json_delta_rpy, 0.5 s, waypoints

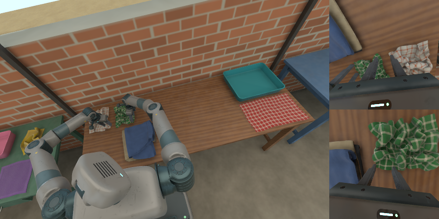R 744 24 37, 0 14 -99, 97 -23 -3, 59. L 692 230 104, 16 -8 -98, 21 98 -5, 46. Base. Camera -53 -218 1198, 56 -4 -83, -23 -97 -11

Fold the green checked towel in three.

{"right": {"position": {"x": -0.2, "y": 0.9, "z": -25.9}, "rotation": {"roll": -0.1, "pitch": -0.1, "yaw": 0.0}}, "left": {"position": {"x": -0.3, "y": 0.3, "z": 0.0}}, "base": {"forward": 0.0, "left": -0.1, "turn_left": 0.0}}
